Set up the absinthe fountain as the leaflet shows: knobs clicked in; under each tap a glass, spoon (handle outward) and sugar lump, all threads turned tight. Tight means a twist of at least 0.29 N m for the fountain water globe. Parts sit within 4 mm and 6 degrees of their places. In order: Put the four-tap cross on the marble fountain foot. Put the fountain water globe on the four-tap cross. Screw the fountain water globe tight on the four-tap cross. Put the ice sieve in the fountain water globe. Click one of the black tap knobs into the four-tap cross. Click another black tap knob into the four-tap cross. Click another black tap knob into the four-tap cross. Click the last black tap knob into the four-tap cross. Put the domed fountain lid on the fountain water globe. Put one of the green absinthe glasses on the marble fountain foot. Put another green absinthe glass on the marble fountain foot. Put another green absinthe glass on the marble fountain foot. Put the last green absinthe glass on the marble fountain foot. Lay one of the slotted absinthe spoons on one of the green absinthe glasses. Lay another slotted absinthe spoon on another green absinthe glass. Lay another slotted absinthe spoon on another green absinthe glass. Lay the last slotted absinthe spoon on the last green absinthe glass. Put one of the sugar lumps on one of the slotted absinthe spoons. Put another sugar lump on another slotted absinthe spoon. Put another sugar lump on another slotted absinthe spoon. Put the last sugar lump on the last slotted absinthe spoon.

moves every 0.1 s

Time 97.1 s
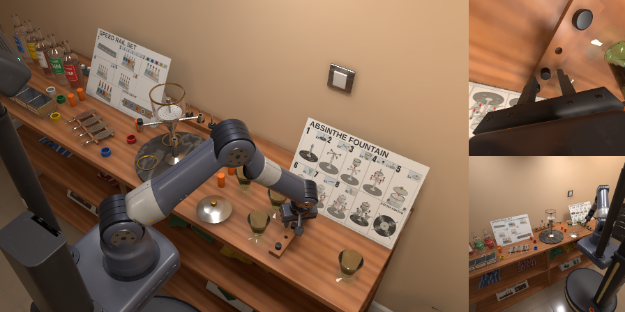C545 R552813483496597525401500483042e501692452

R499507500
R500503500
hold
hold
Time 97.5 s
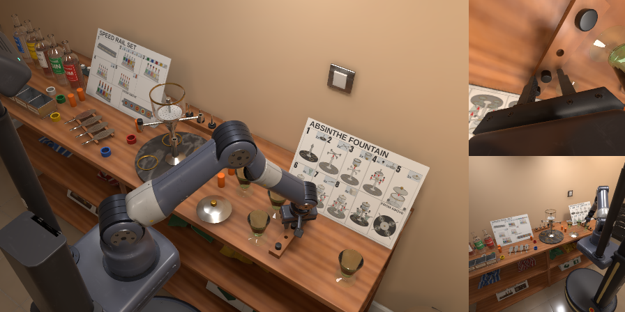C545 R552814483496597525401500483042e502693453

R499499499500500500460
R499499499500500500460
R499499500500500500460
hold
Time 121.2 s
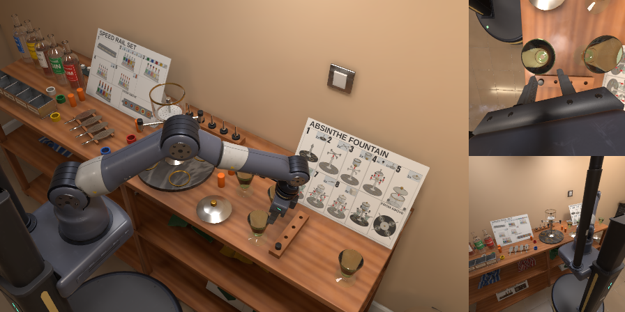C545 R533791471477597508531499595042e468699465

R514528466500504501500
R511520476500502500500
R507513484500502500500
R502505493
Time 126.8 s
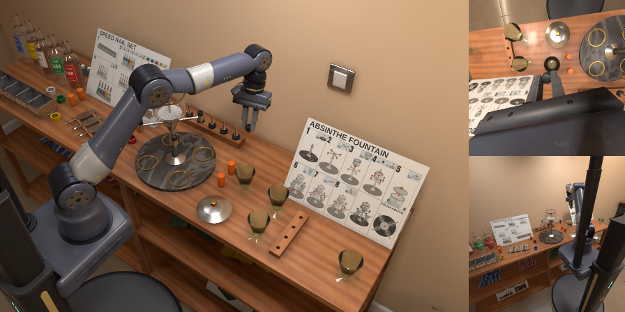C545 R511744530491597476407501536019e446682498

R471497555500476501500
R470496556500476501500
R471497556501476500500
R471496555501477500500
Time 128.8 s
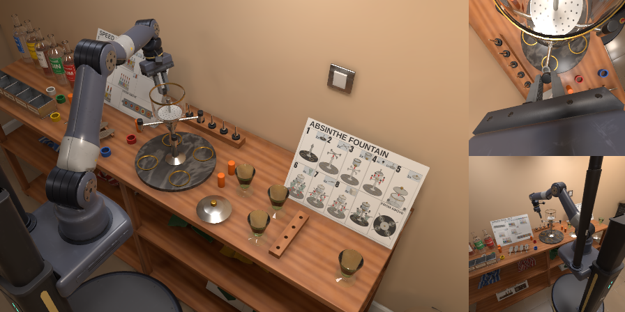C545 R437756591516597480423500436019e406677524

hold
hold
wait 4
R501499497
hold
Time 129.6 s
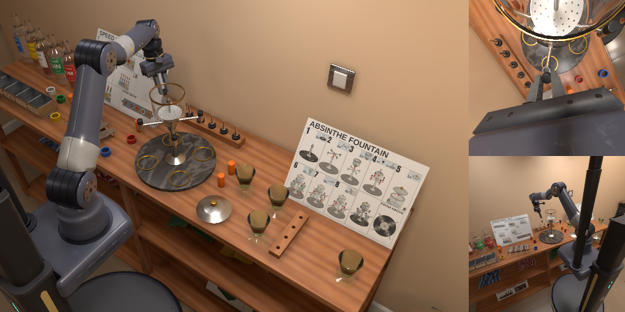C545 R437757590516597480423500436019e406677524

hold
hold
R503505496
R505510494
R505513495
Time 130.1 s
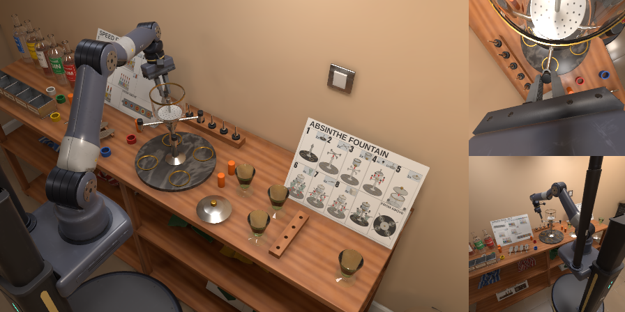C545 R438759589516597480423500436019e407677523

R503512497
R501510498
R500508497
R500507497
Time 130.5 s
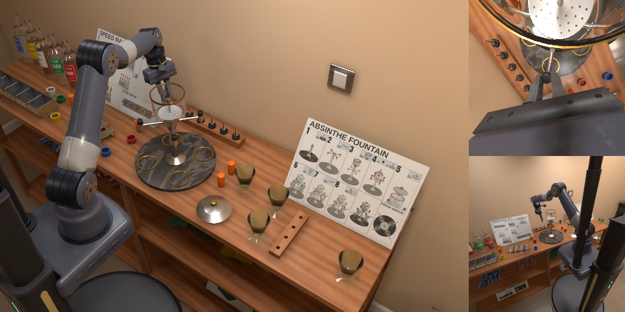C545 R439764589516597480423500436019e407678524

R501507497
R501509498
R501511498
R501511497
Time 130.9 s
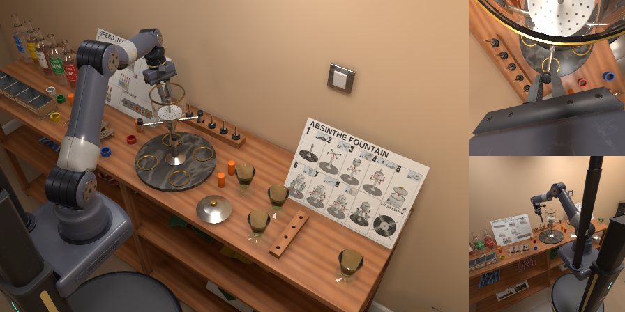C545 R439764589517597480423500436019e407679525

hold
hold
R501504497
R501498497
R501497497
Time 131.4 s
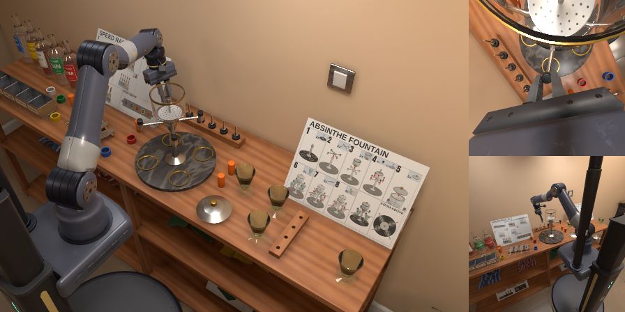C545 R439764589516597480423500436019e407679525

hold
hold
R501498497500500500523
hold
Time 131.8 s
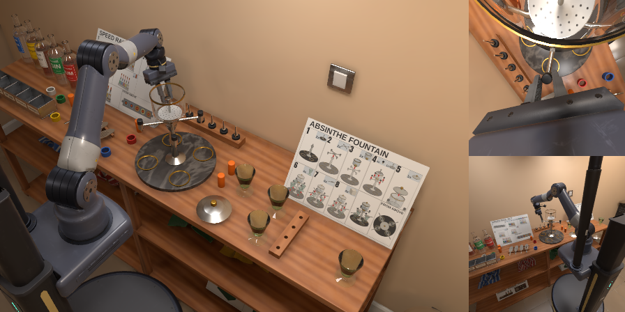C545 R439764589516597480423500436028e407678524

R500499498
hold
hold
hold
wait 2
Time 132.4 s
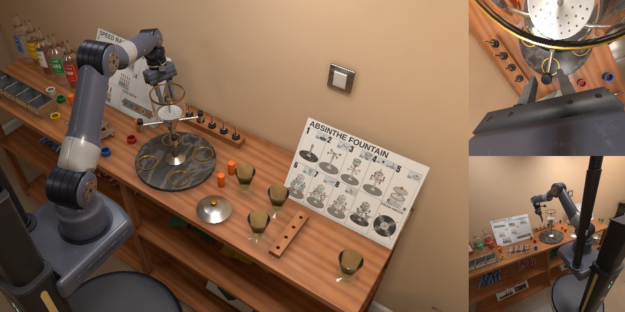C545 R439764589516597480423500436042e407678524

R500490499
R501480499
R504471499
R508466500
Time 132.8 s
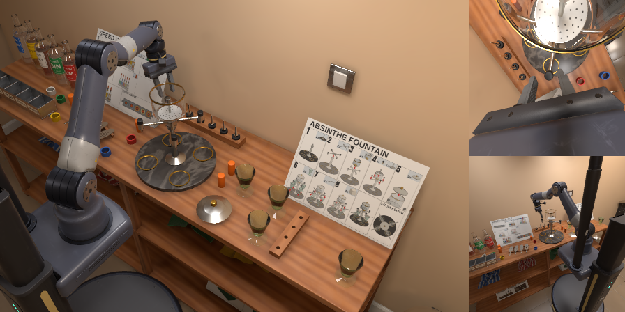C545 R440755589516597480423500436042e407677523

R515459502501502500500
R521457502501504501500
R527460495501507501500
R531465486502512502500
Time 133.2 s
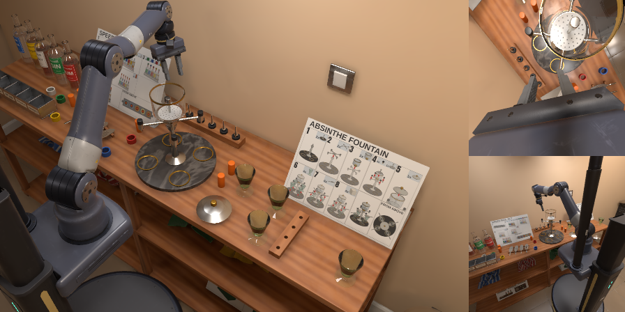C545 R450737589513597480418500443042e411677522

R532474472504519502500
R532482460506524502500
R530489450507527502500
R529495446507529502500
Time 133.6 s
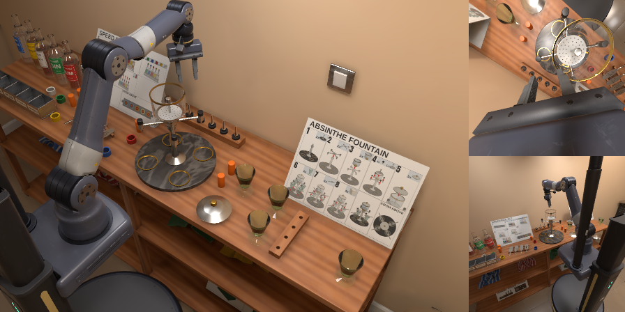C545 R463731571503599487403500477042e417670509

R526504447507527501500
R522513450506523501503
R518524452504518500500
R514533457503513499500
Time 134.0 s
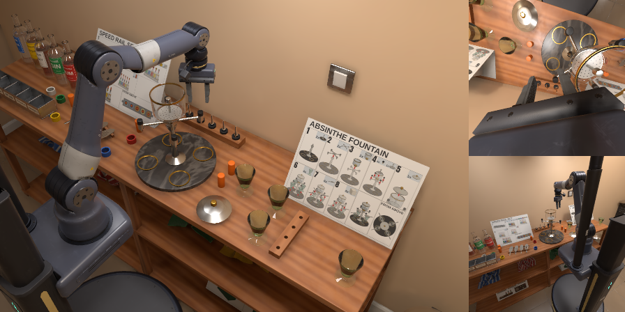C545 R473739550499600494400500509045e417662494

R511542458502510499500
R509548459501507500500
R508549461501505500500
R509550460501505500500
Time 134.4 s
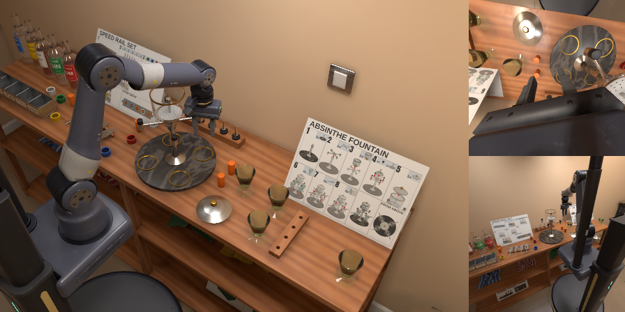C545 R477760532499600497402500520045e420661488

R508549461501505499500
R508549461501506499500
R508549461501506499500
R508548462501505499500
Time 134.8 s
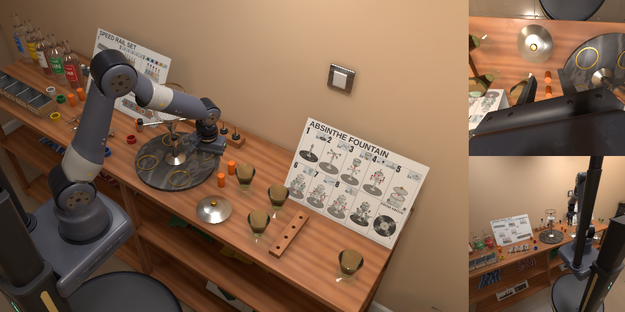C545 R481782515499600499404500528045e428664486

R507543466501505499500
R506535472501504499500
R504525480501503500500
R503516486500502500500
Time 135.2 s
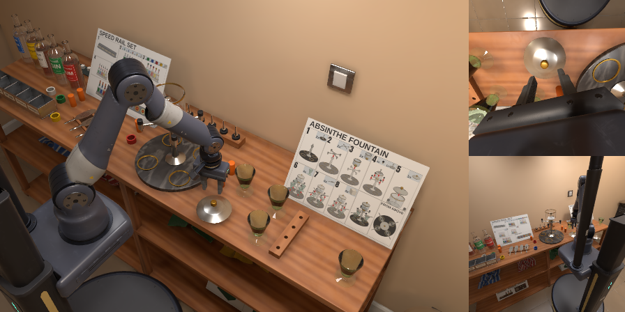C545 R484796505500600500406499534045e438669484

R501507493
hold
R499500500
hold
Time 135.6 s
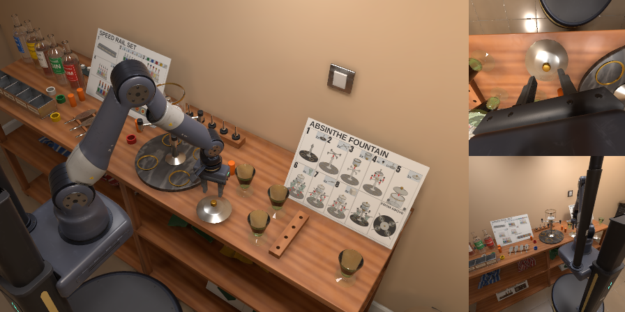C545 R484797504500600500406500534045e439670484

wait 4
R500500500
hold
hold
R499499500
hold
R499501500
R500509500
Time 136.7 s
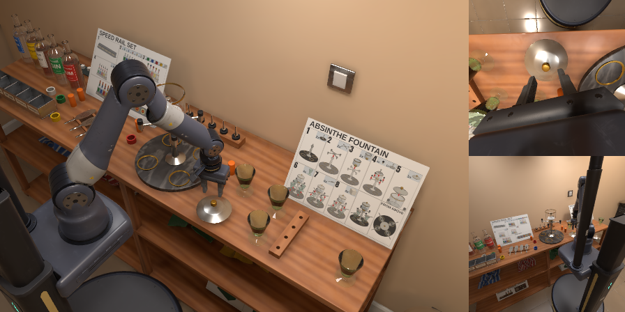C545 R484798504500600500406500534045e439670484

R500517500
R500522499
R500523499
R500521499
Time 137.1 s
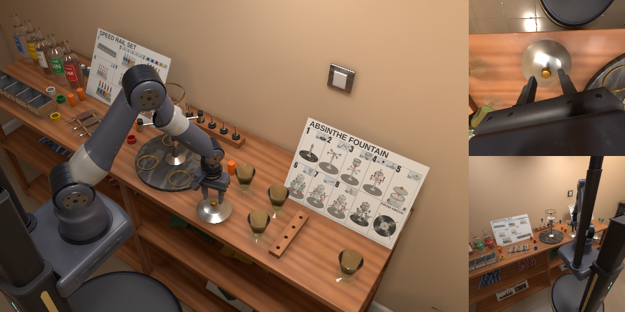C545 R484808504500600500406500534045e445675486

R500518500
R500512500
R500507500
hold
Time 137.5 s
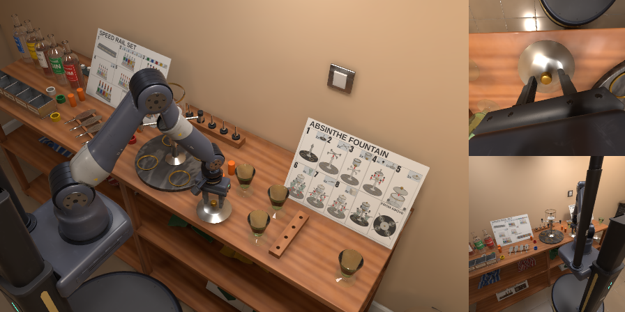C545 R484813504500600500406500534045e449679488

hold
R499500499501501500460
R499500499501501500460
R499499499500500500460
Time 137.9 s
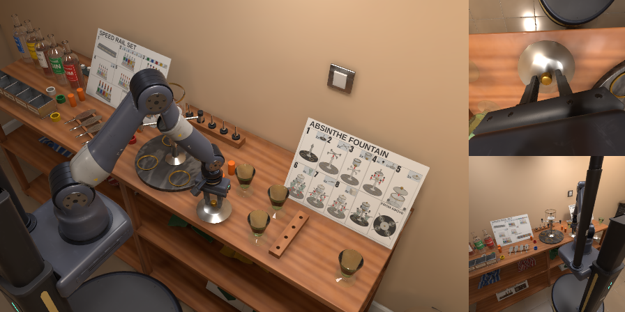C545 R484813504500600500406500535031e449679488

R499499500500500500465
R500500500500500500500
R500500500
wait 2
R500491500
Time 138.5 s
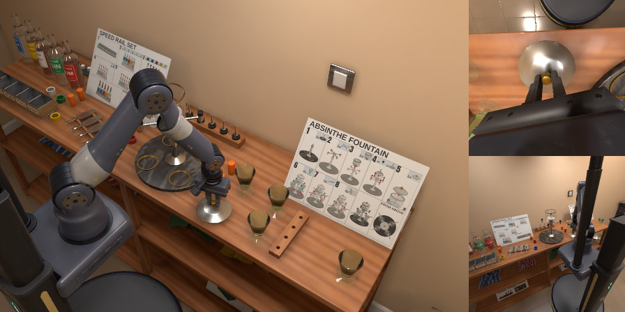C545 R484813504500600500406500535021e449679488

R499482500
R498471501
R496464503500499500500
R494456506500497500500
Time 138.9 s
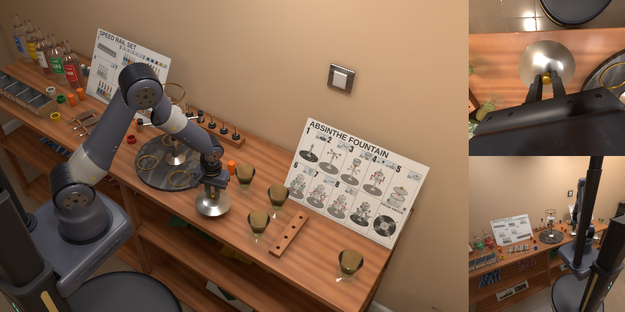C545 R483801505500600500406500534021e441672485

R491450510500496500500
R488444514500496500500
R486441517500495500500
R485438518500494500500
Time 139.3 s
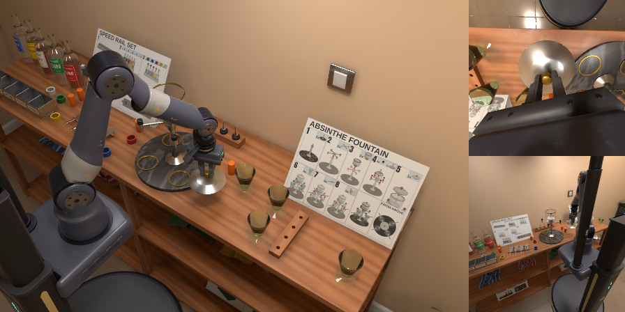C545 R479778510500600500404500528021e425661481

R484437518500494500500
R485439518500494500500
R485438518500494501500
R485439519500494501500
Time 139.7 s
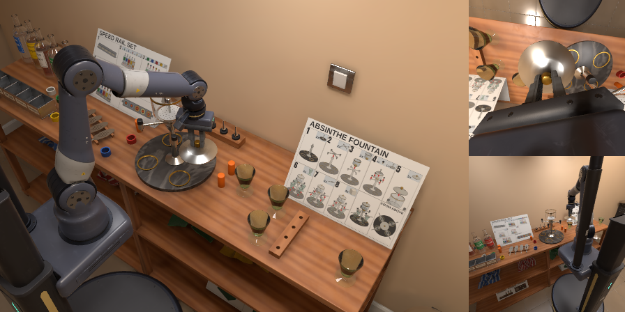C545 R472751518500600500402500519021e409655476

R484441521500493500500
R481449526500489500500
R479455533500484500500
R476466542500479500500
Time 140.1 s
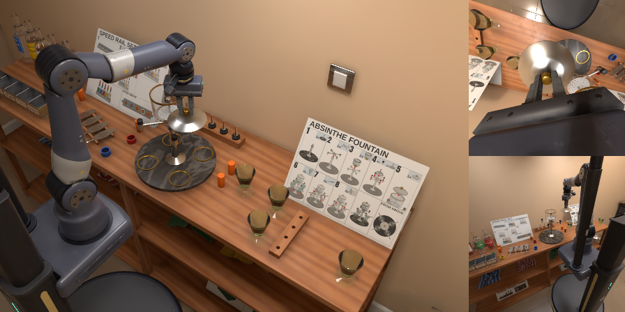C545 R463728530501600500400501502021e402653474

R472476548500475501500
R470486552500475501500
R471494552501479500500
R474502545501485500500
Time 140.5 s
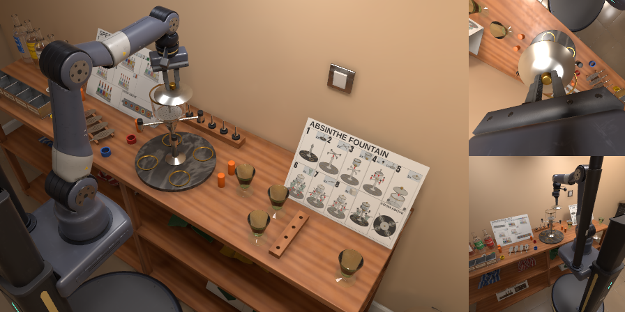C545 R450721552500600500406500467021e402655483

R480508535501491500500
R487510523501495500500
R493509513
R498506505
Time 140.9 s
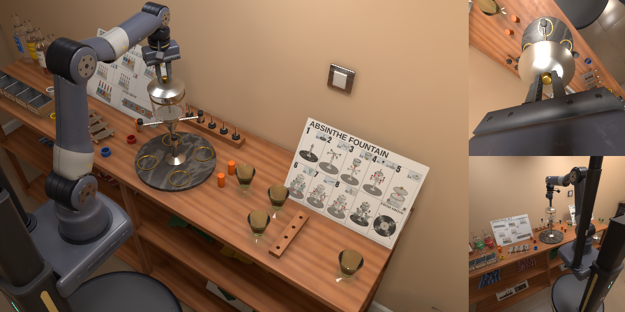C545 R444724563501600500409501458021e403657489

R500504500
hold
hold
hold
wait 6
